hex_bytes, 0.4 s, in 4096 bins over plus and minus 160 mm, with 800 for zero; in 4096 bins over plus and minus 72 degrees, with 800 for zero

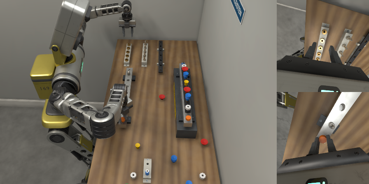R -100 1046 844, 0 100 0, 77 0 63, 24. L -87 982 1535, 0 100 0, 100 0 -6, 44. Base. Camera 1113, -1 71 70, 100 2 0

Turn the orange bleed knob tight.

80180280480A808AB6FF880080080080080080099C800800800
